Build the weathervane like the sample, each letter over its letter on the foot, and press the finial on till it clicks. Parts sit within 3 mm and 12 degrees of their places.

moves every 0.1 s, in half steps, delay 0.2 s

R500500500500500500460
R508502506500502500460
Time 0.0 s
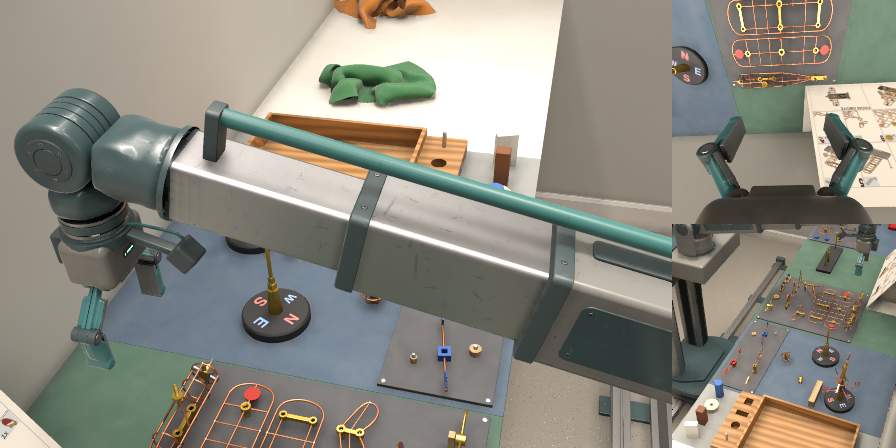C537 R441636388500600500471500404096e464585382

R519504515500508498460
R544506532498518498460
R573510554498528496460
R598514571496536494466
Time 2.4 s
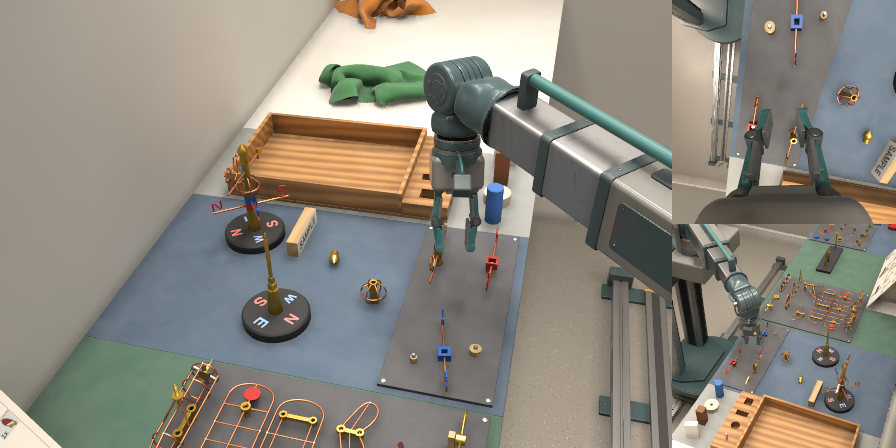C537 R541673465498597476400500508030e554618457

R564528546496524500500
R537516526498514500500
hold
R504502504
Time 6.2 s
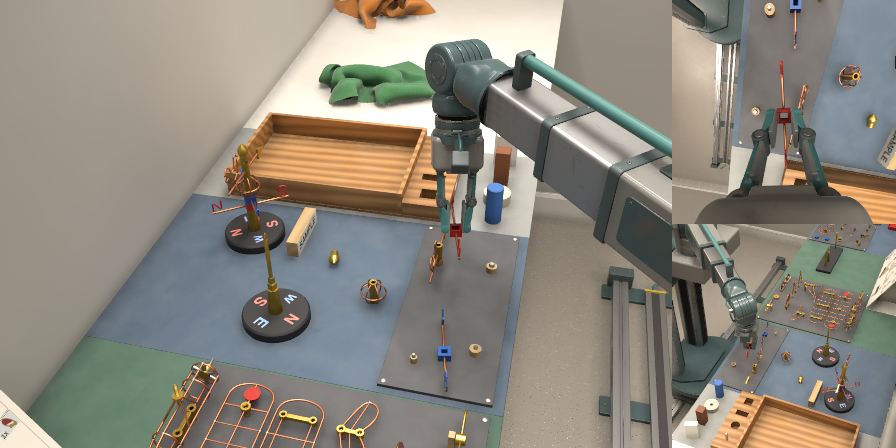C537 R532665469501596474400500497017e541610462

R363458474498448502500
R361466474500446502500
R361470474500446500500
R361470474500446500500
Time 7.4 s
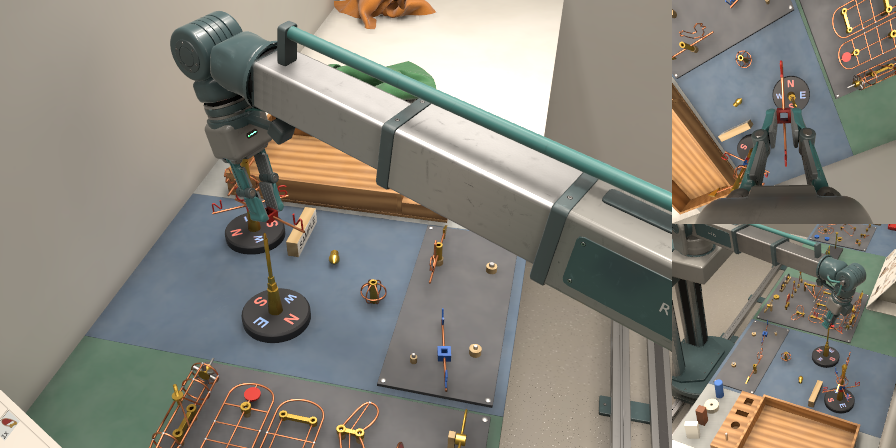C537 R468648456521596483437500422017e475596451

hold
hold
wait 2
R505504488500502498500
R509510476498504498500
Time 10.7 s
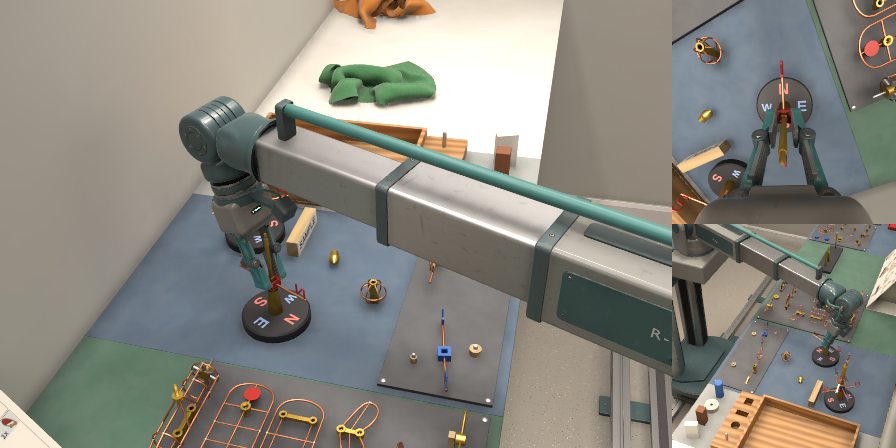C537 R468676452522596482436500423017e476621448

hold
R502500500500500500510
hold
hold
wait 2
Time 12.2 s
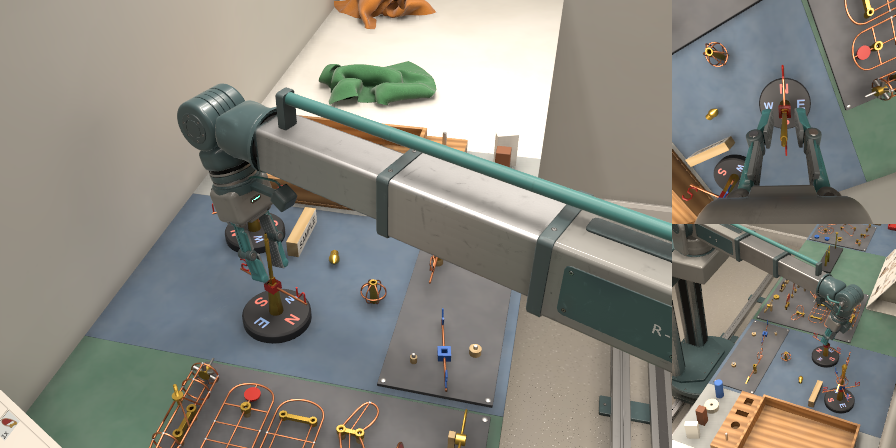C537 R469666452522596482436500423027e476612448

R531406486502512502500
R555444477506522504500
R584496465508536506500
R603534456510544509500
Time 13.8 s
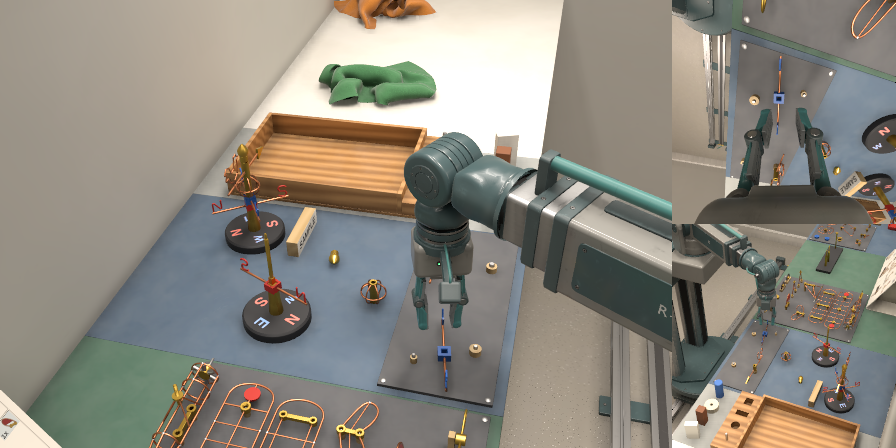C537 R528676428500600499400500499030e545619412

hold
R500500500
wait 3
R498512502500502500500
R494526504
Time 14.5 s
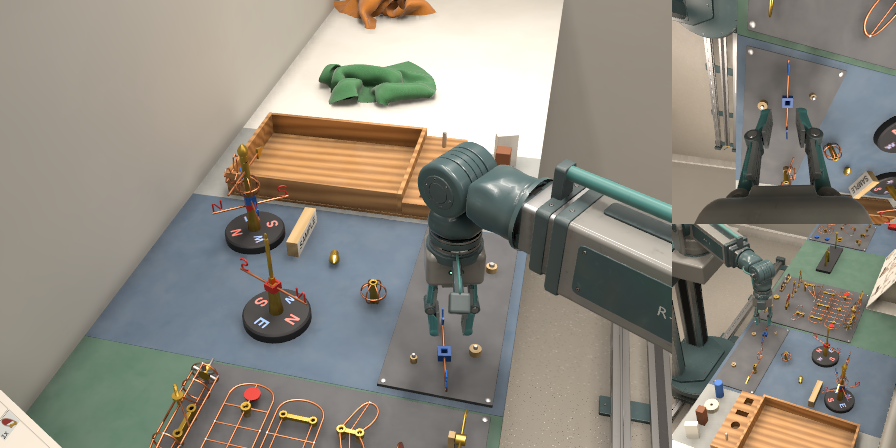C537 R531678427500600500400500502030e548621409

R492546506500504500500
R492556506500504500500
R496552502
R498538502500502500500
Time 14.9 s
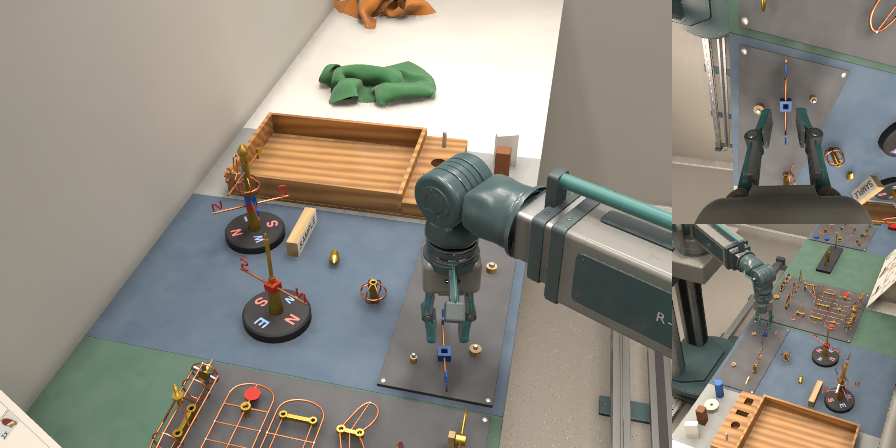C537 R530683428500600500400500504030e548624410

R500526500
R500520500
R500514500
hold
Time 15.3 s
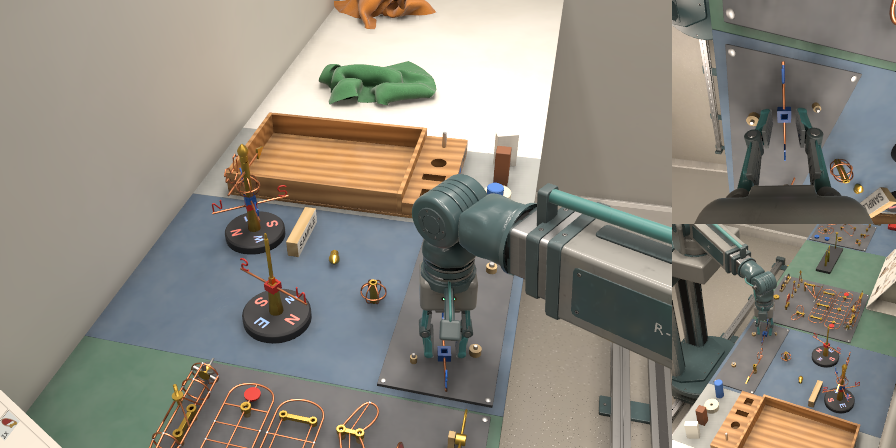C537 R530690428500600500400500505030e547631410

hold
hold
R500500500500500500479
hold
hold
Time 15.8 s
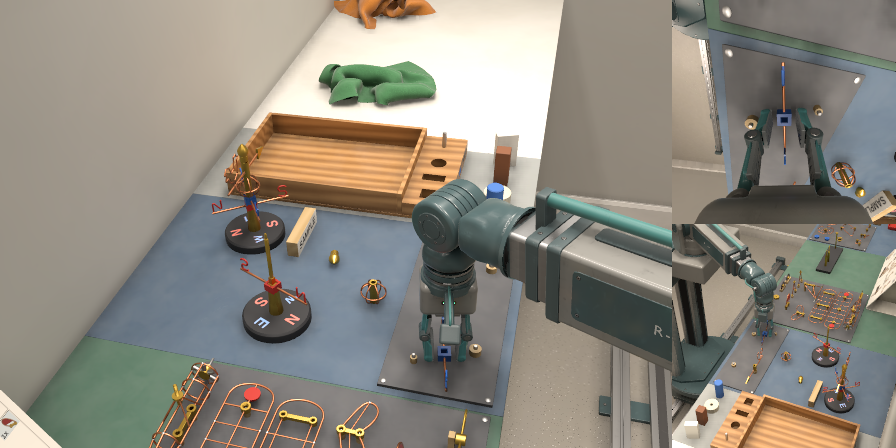C537 R530691428500600500400500505030e547631410

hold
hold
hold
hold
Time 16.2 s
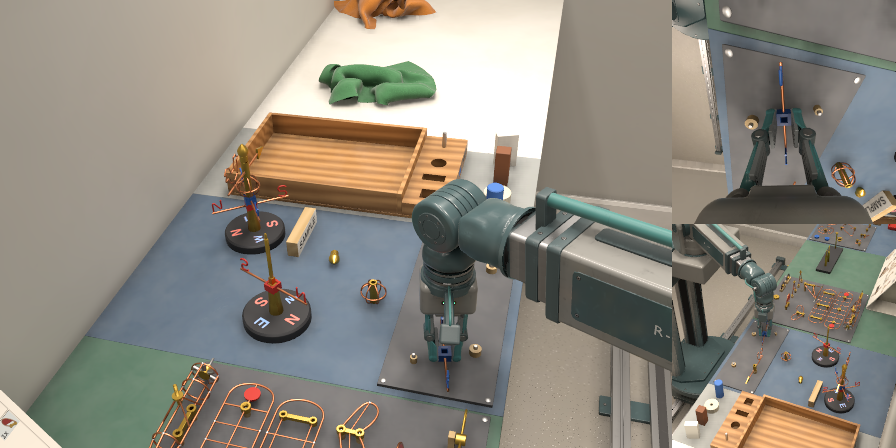C537 R530691428500600500400500505017e547631410

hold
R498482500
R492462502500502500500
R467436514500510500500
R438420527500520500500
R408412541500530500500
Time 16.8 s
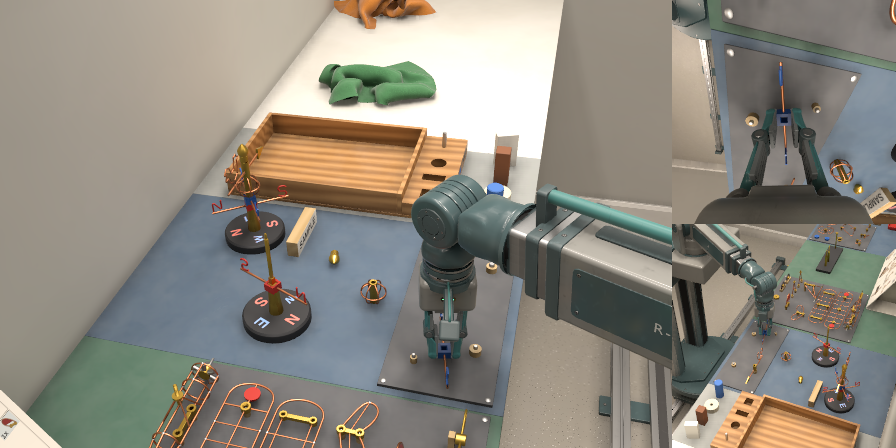C537 R529687428500600500400500506017e545627411

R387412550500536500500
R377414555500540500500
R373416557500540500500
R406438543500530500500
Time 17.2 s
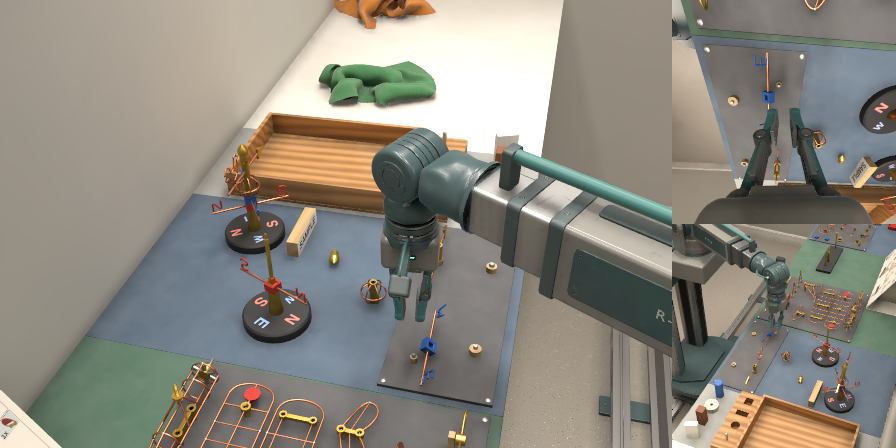C537 R513672435500600500403500524009e528614419

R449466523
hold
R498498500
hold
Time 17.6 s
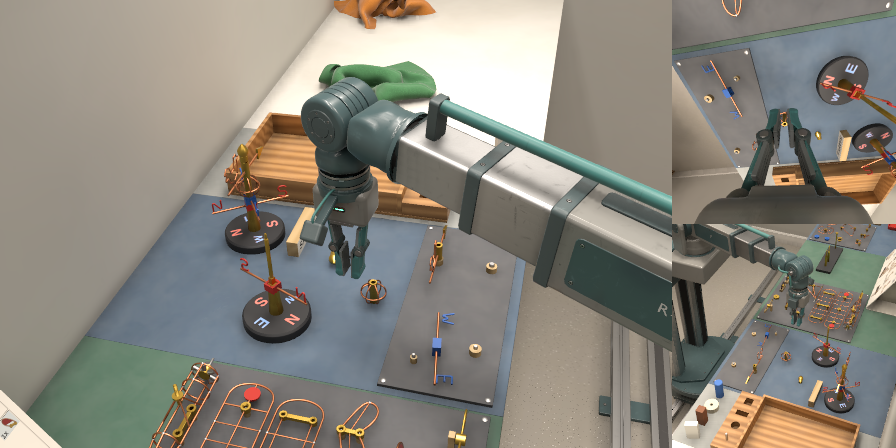C537 R498662441501600500408500539009e516607425

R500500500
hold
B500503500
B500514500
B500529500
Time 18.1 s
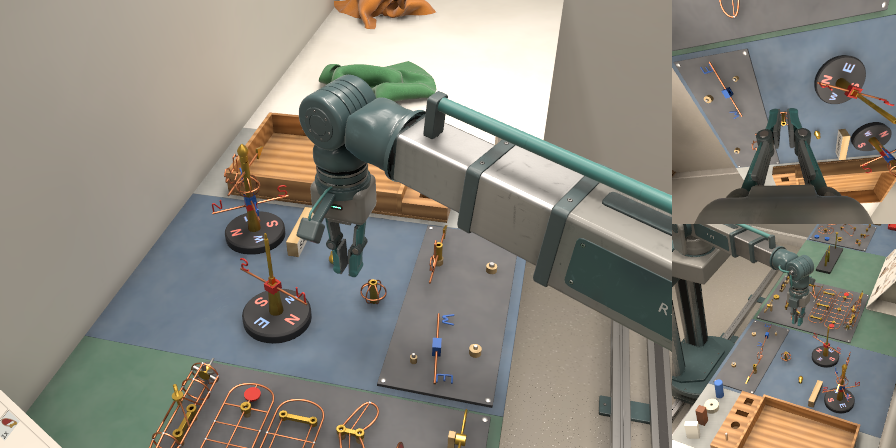C537 R498662441500600500408500539009e516607425

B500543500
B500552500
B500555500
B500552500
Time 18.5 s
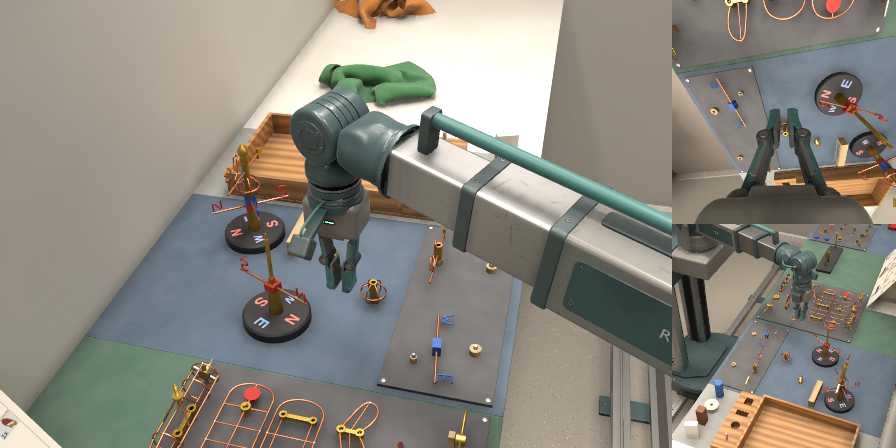C537 R494662428500600500408500539009e512607409

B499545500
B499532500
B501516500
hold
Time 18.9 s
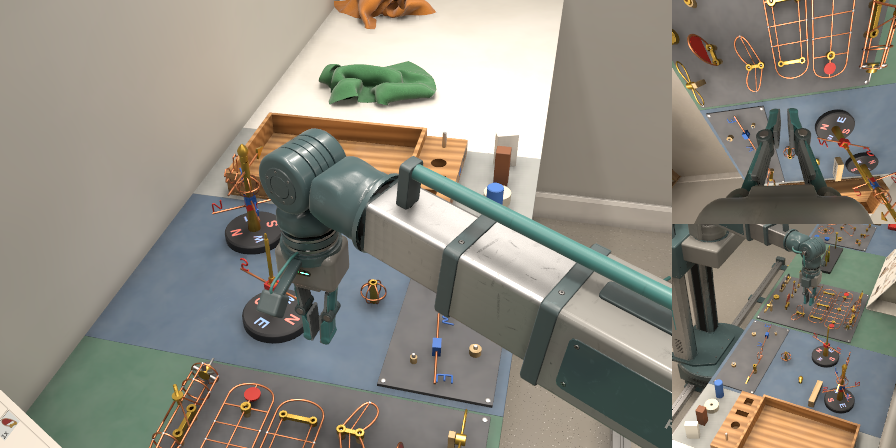C537 R488662407500600500408500539009e506607390

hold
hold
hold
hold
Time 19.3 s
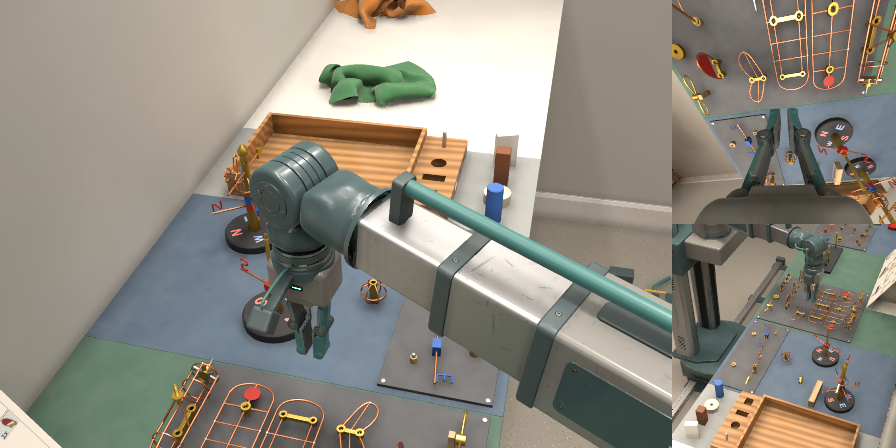C537 R487662405500600500408500539009e506607389

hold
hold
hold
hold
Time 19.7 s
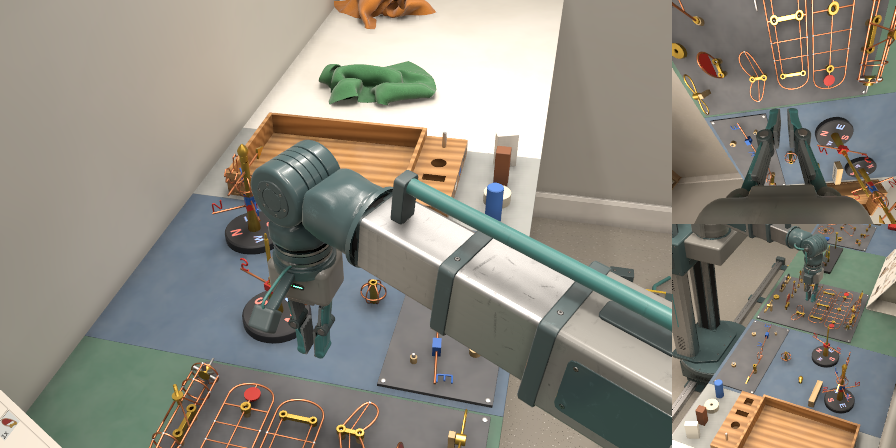C537 R487662405500600500408500539009e506607389

R510504505496508502521
R521508511490518505500
R543516522481538511500
R562524533475554517500
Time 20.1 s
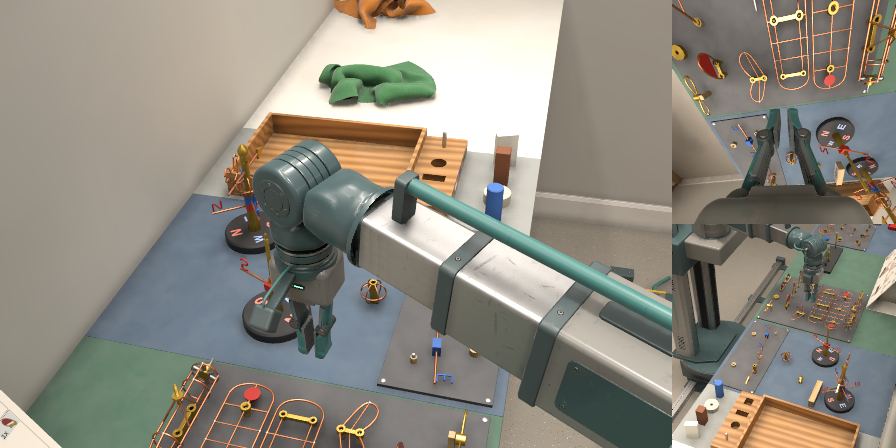C537 R488662406499600498410500543009e507608391

R580532542471568524500
R587536549468574530500
R589538549470578536500
R589538551476578539500
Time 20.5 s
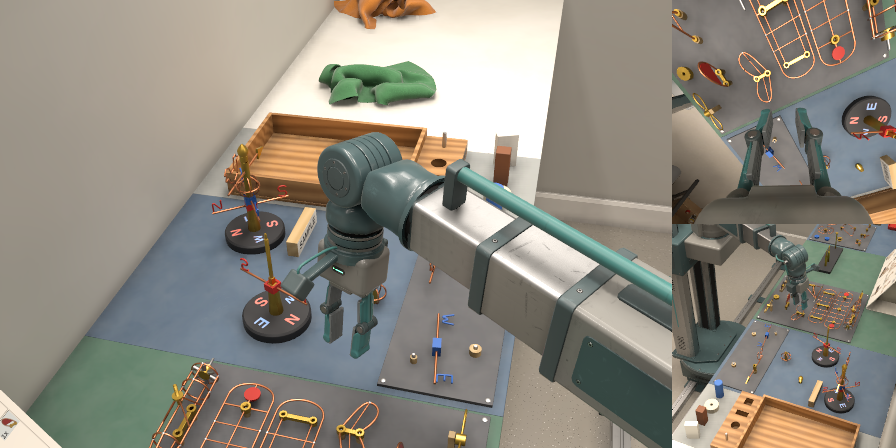C537 R501667413482597484432499573030e526614402

R589538551482580541500
R589538553486578543500
R585538553492576542500
R579534548496570540500
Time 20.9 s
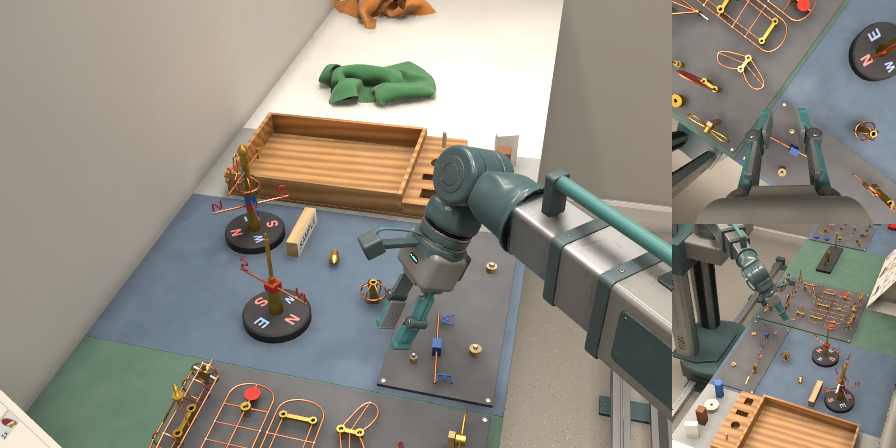C537 R516674422451586487474500597030e555624407

R562526537500554530500
R543518526501538520500
R521510515501520510500
R510504507
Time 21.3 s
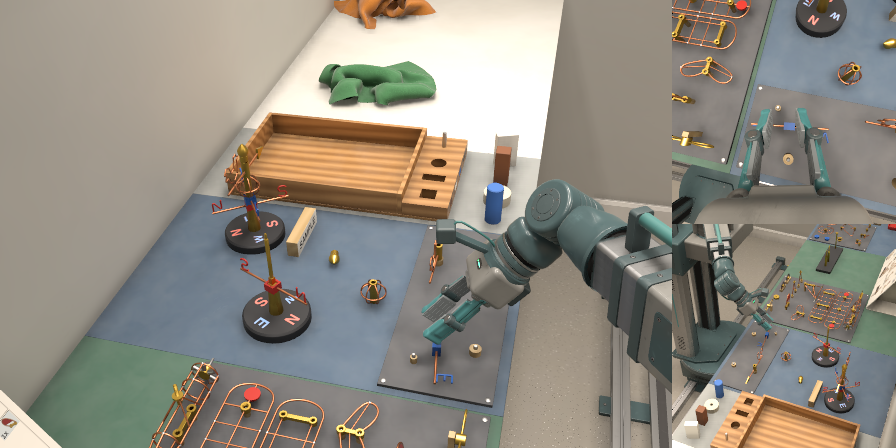C537 R528679430433574506509500600030e573634403

hold
hold
hold
hold
hold
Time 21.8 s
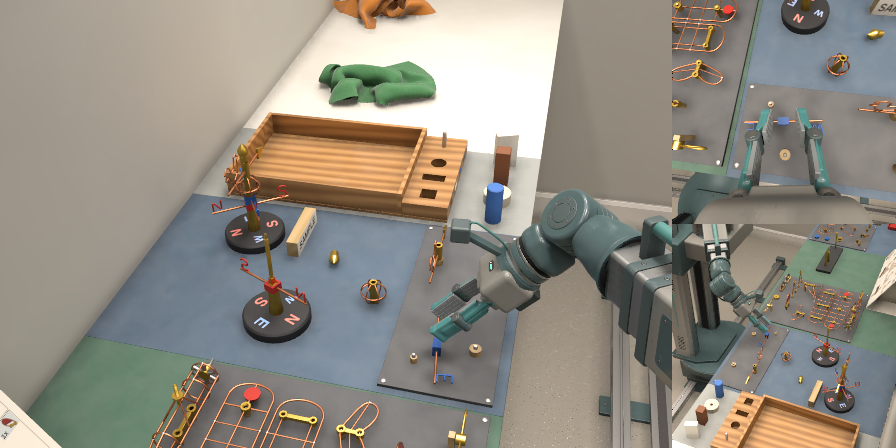C537 R529680431432573509513500599030e575635402

R498516496
R500530494502498500500
R500540496
R500538498
R500532500
R500526500
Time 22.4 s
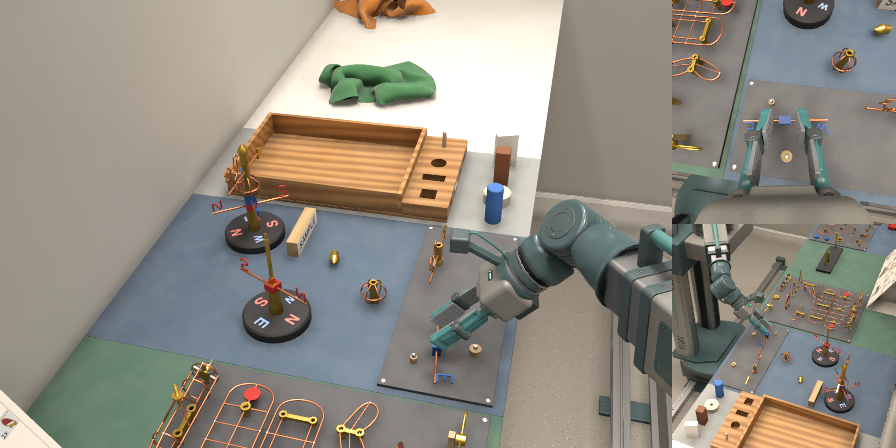C537 R529685430432573509512499599030e575639401

R500516500
hold
hold
hold
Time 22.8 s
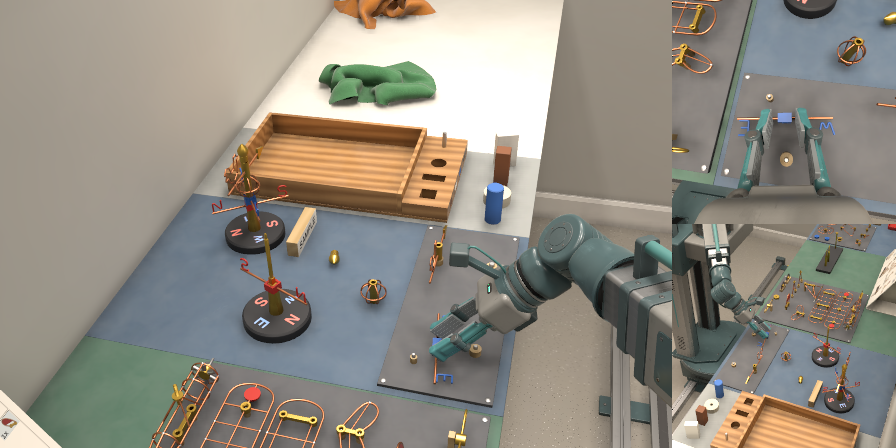C537 R529689430432573509512499599030e575642401

R500500500500500498479
hold
hold
hold
hold
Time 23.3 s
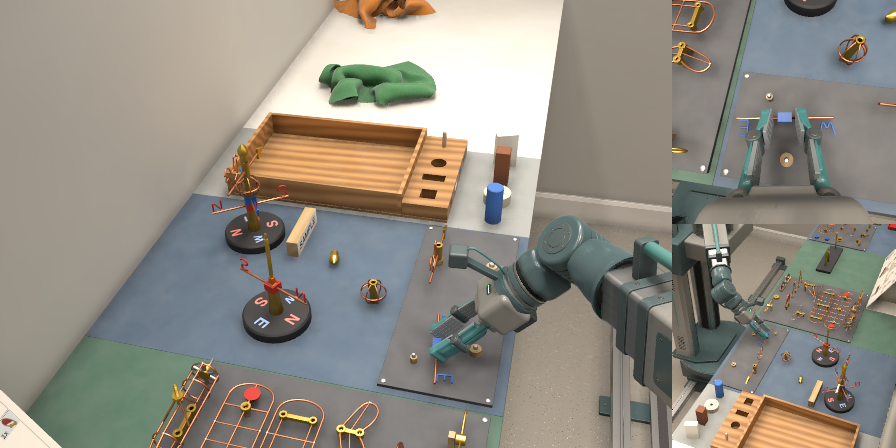C537 R529689430433573509512499599020e574642401

hold
hold
hold
R500482500
R498462502498498498500
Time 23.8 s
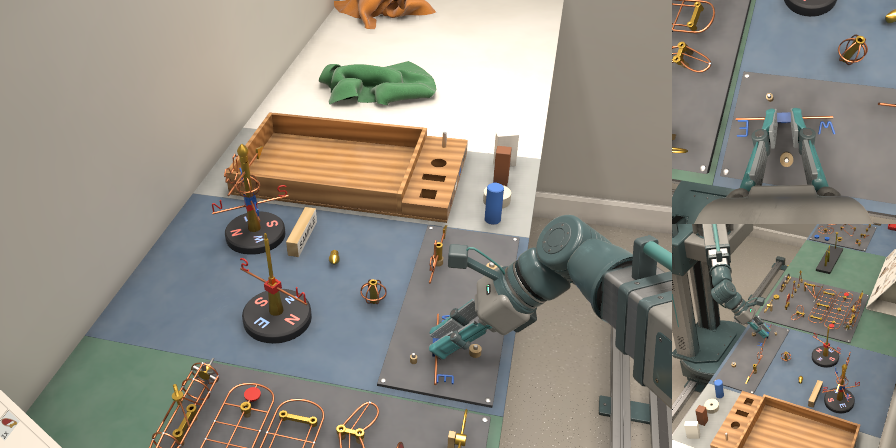C537 R529689430433573509512499599017e574642401

R484432503497494482500
R466414504496488462500
R444424507496480436500
R429450510496476418500
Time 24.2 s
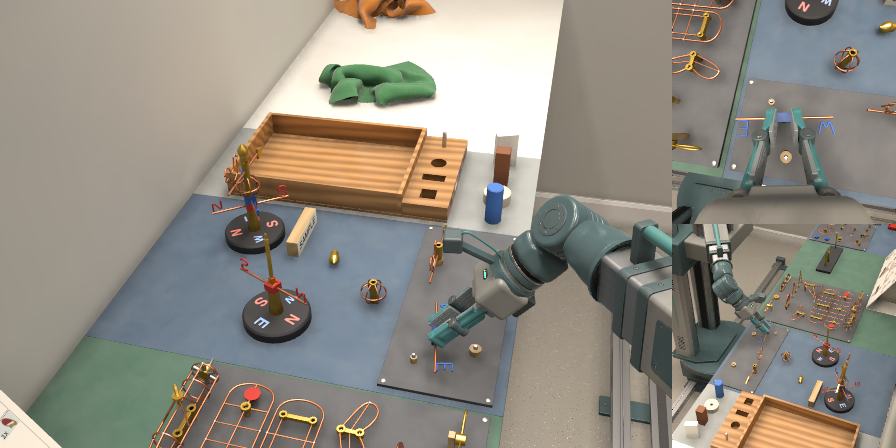C537 R527679430440580506509499600017e569631403

R421488514499474408500
R419518516503474406500
R419542516507474404500
R419550516511474406500
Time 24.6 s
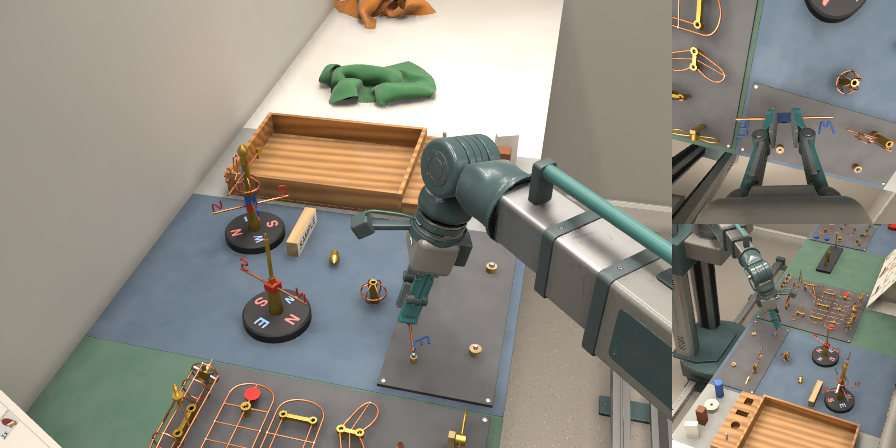C537 R514675432488599500493499600017e534619411

R425550514513476413500
R435544512514478427500
R457544510511484451500
R478546505506492472500
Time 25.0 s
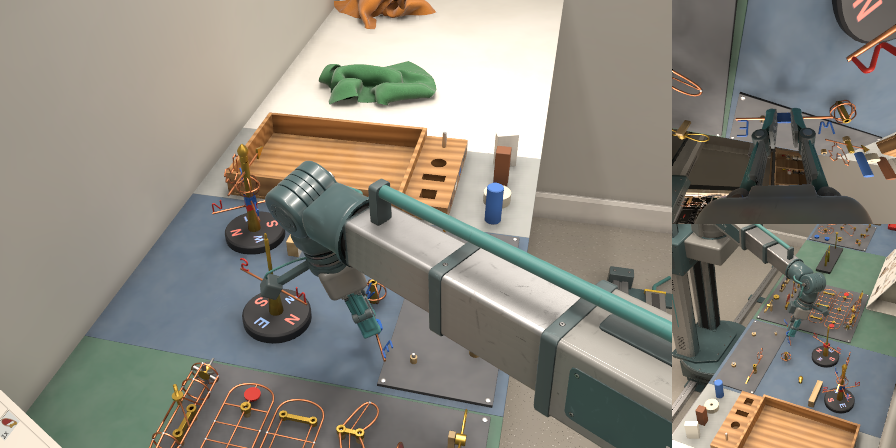C537 R502683434535593508479500598017e503626412

R494538502
R500528500
R500514500
hold
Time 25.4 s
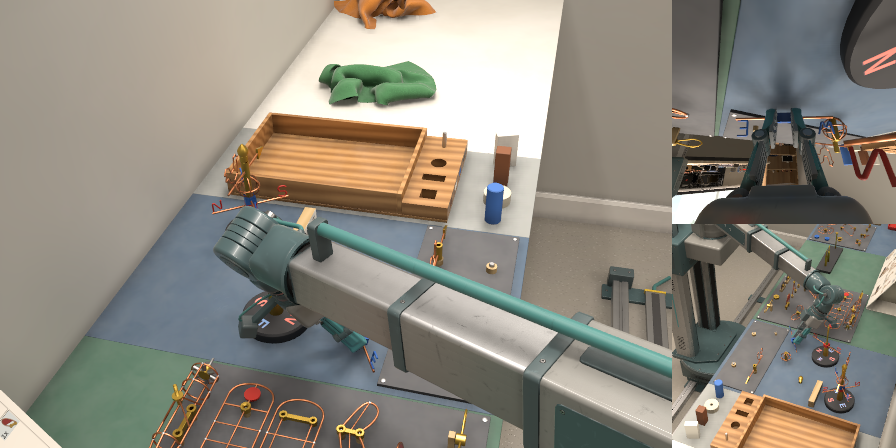C537 R497690435551585513474500597017e487638411

R500502500
hold
hold
R500500500500500500510
hold
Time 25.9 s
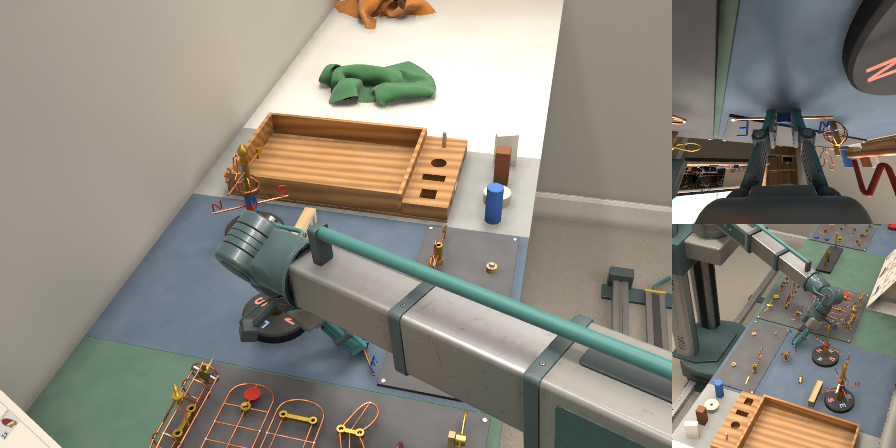C537 R497691435550585513474500597017e487640411

hold
hold
hold
hold
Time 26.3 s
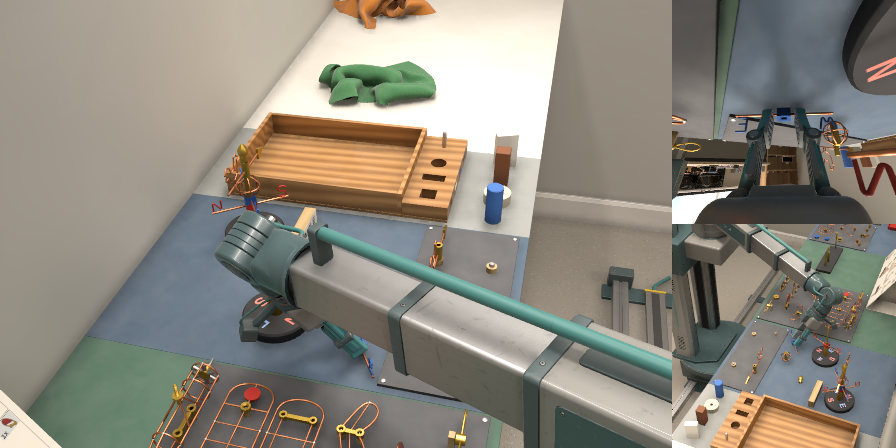C537 R497691435550585513474500597027e487640411

R500498500500490504503
R502494500498476508500
R504488500493454516500
R506482500489434521500
R506476500485418525500
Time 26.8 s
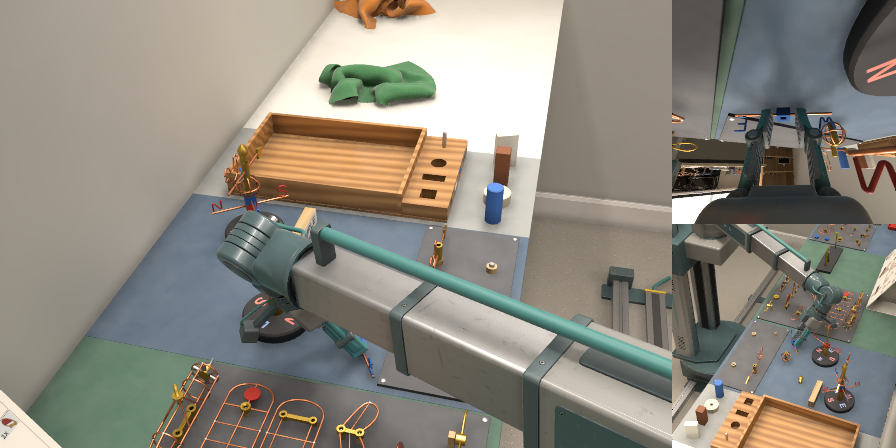C537 R497691435547587517466500594030e491638408

R506474498481410525500
R506474498477406523500
R506474496475406519500
R508474496471406514500
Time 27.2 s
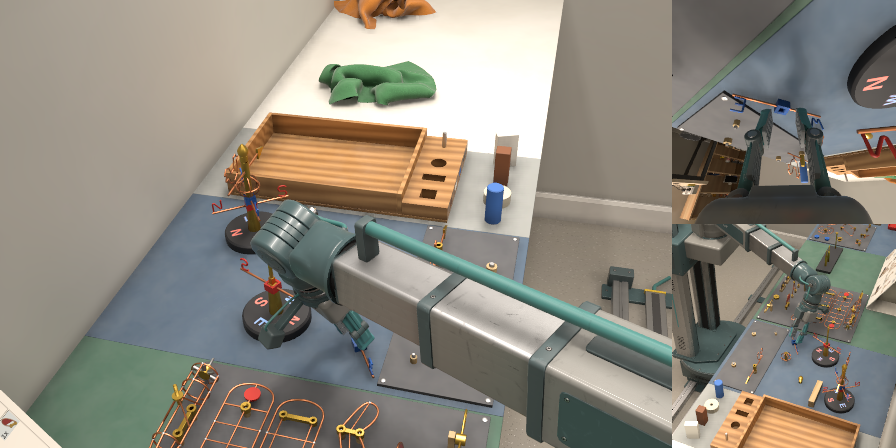C537 R499687435523594524425501567030e505630403

R508474496469406510500
R508474496470408506500
R508476496470416504500
R506482496476434501500
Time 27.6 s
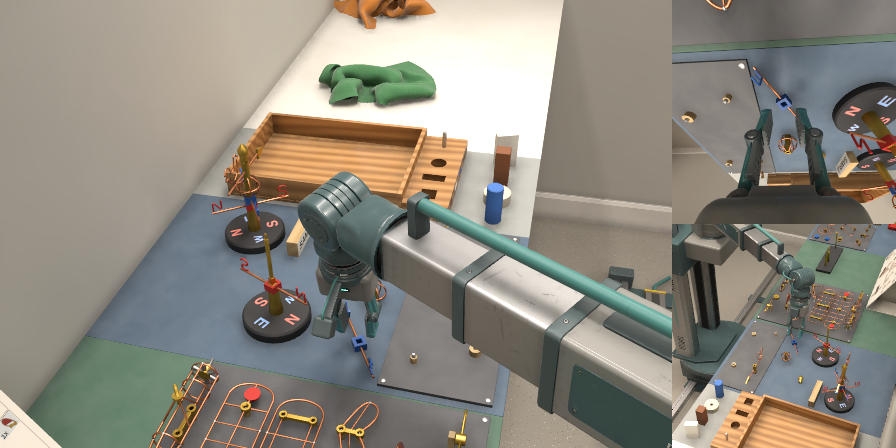C537 R500682434503599514401501515030e515624408

R504488498484454499500
R502492498492474498500
hold
hold
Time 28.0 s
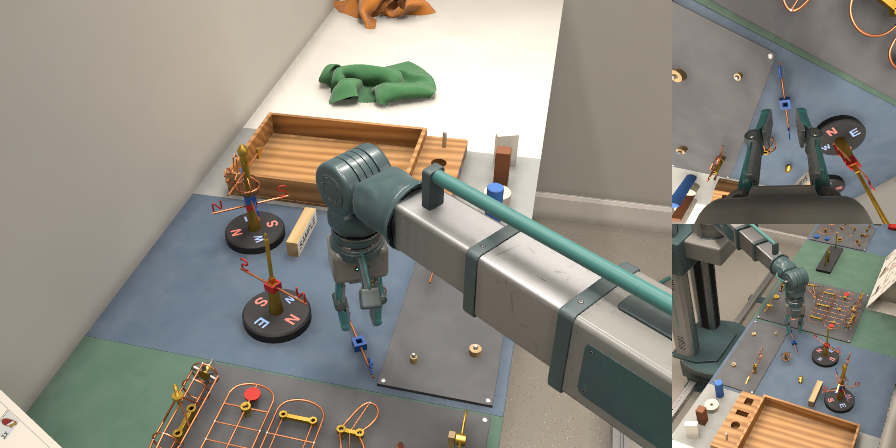C537 R501679434499600502402500479030e517622413

hold
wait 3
R498514504500498500500
R496528508500496500500
R493546512
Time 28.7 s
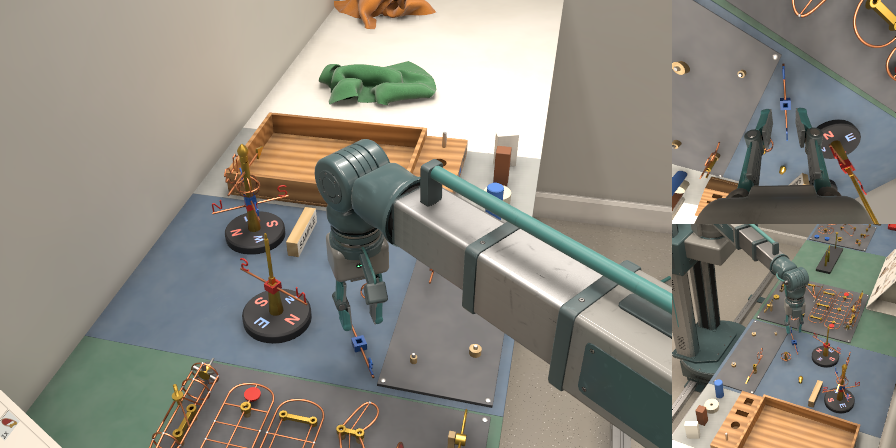C537 R501679433500600500403500474030e516622414

R493556514500496500500
R495554510
R498540506
R500528502
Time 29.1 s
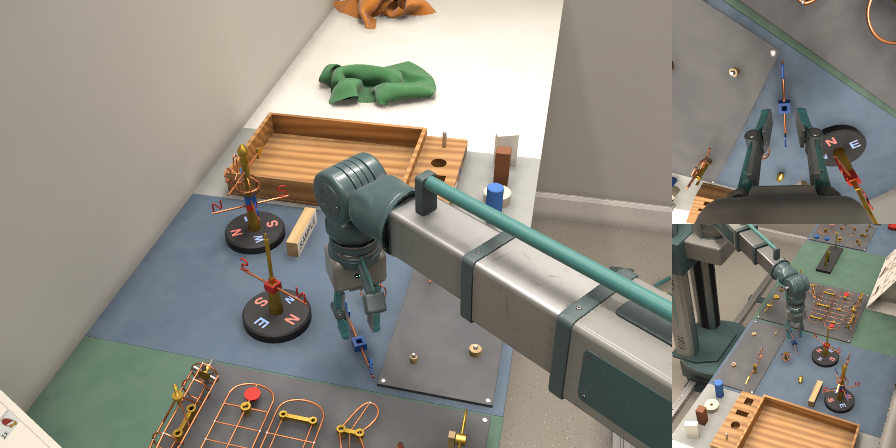C537 R500687435500600500404500472030e515630416

R502520500
R500514500
hold
hold
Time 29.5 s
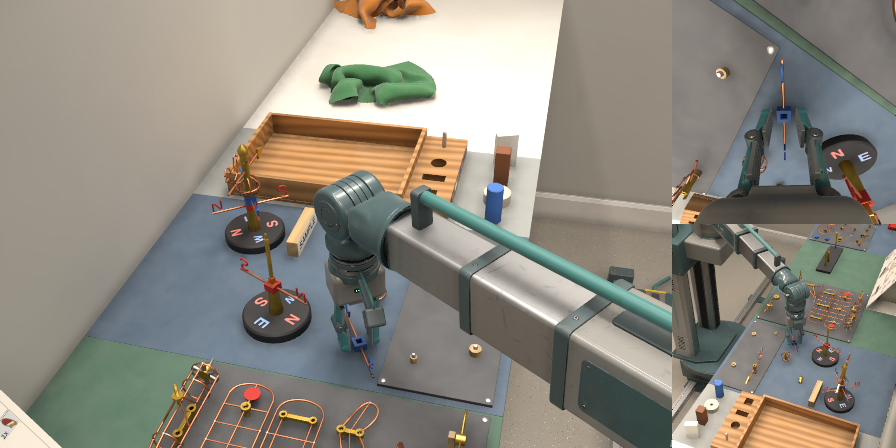C537 R500692436500600500404500472030e515633416

hold
R500500500500500500479
hold
hold
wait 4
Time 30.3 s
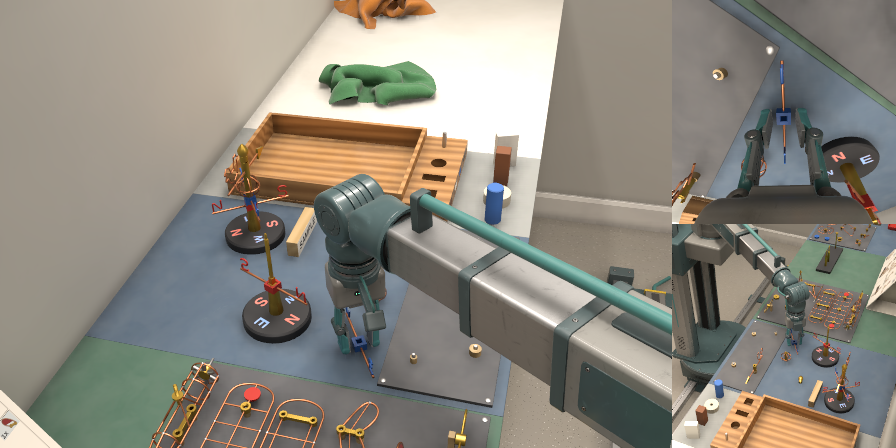C537 R500693436500600500404500472028e515633416

hold
hold
hold
hold
